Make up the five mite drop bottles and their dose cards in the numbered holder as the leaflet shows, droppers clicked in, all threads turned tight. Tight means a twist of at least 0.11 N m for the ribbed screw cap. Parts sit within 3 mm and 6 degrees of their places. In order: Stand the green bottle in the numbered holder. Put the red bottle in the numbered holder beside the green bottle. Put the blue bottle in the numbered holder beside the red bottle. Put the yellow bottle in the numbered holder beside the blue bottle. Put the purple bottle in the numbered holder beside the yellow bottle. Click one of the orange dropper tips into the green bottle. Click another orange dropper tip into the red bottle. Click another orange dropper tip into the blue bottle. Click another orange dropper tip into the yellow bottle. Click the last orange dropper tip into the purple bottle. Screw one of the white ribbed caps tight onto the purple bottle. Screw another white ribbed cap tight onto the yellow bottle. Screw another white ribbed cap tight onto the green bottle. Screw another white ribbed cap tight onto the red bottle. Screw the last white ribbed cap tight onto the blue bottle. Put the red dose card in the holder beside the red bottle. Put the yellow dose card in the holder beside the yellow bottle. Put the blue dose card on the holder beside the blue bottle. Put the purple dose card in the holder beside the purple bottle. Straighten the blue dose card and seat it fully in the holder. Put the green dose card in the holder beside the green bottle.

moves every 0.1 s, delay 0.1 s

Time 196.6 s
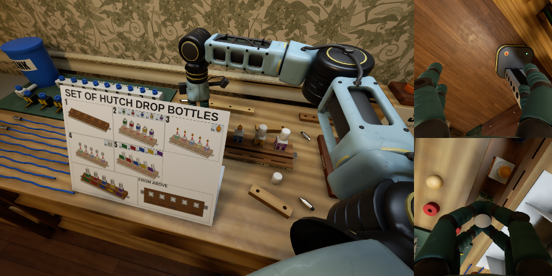C547 R495603369499600500498500400000t519495631i519506631m481504630r481494630e562546331 L379570240500600500587500550112t519566631i519434631m481434631r481566631e397526167 E470548

R501500500499579500500m500480488
R501500500499579500500e498497500
R501500499500578500500
R501500499500578500500
R501500499500578500500
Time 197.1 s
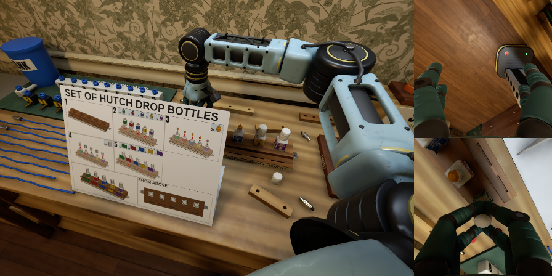C547 R495603369500600500412500453000t519495631i519506631m481504630r481494630e562546331 L379570240500600500587500550112t519566631i519434631m481434631r481566631e397526167 E470548

R501500500499579500500e498498500
R501500500499579500500
R501500500499579500500
R502500500500579500500e499497500
R502500499500578500500
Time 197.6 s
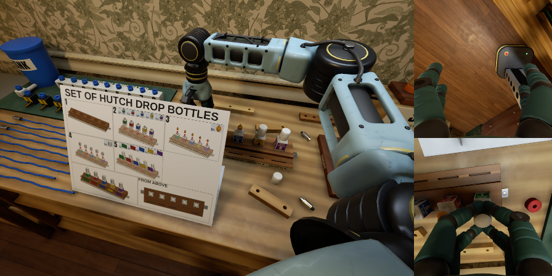C547 R495603369500600500415500553000t519495631i519506631m481504630r481494630e562545331 L379570240500600500587500550112t519566631i519434631m481434631r481566631e397526167 E470548

R502500499500578500500
R501500499500578500500e498496500
R501500500500579500500
R501500500500579500500
R501500499500579500500e500496499
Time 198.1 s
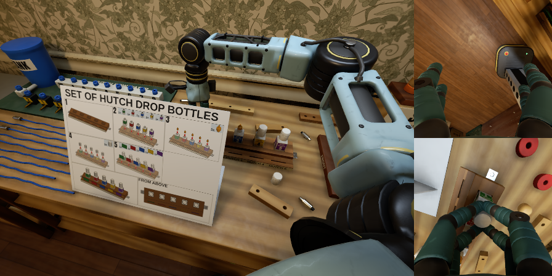C547 R495603369500600500504500600000t519495631i519506631m481504630r481494630e562544331 L379570240500600500587500550112t519566631i519434631m481434631r481566631e397526167 E470548

R501500499500578500500
R501500499500578500500
R501500499500578500500e498497500
R501500500500579500500
R501500500500579500500e499495499
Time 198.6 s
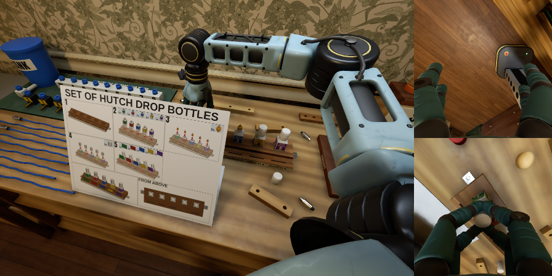C547 R495603369500600500589500546000t519495631i519506631m481504630r481494630e562543331 L379570240500600500587500550112t519566631i519434631m481434631r481566631e397526167 E470548

R501500500500575500500
R501500499500553500500t499509495i500484491m500487493r500513493
R501500499500525500500t499499498i500498497m500500498r500501498
R501500499500487500500t500491500i500508500m500509501r500493501
R501500500500457500500t500491500i500509500m500510501r500492501e499501500
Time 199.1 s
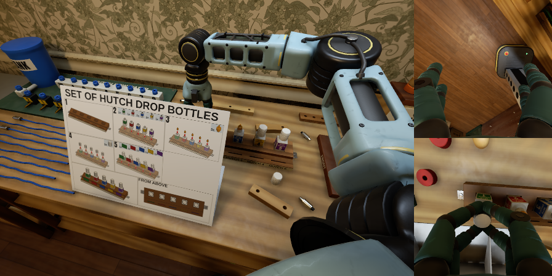C547 R495603369500600500599500487000t519492630i519507630m481507630r481492630e562542331 L379570240500600500587500550112t519566631i519434631m481434631r481566631e397526167 E470548

R501500499500436500500m500508501
R501499499500427500500
R501499499500424501500
R501499499500423501500e499503501
R501500500500423501500
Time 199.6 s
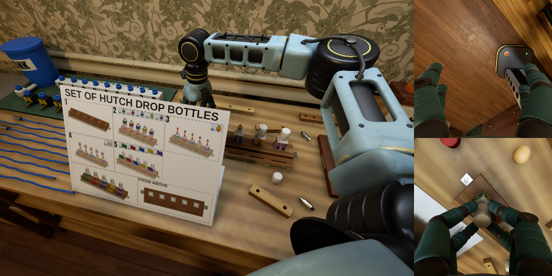C547 R495603369500600500571501571013t519485631i519514631m481515631r481485631e562543331 L379570240500600500587500550112t519566631i519434631m481434631r481566631e397526167 E470548

R501500500501422500500
R501500500501422500500e500502500
R501500499501422500500
R501499499500423500500
R501499499500423500500e500502500
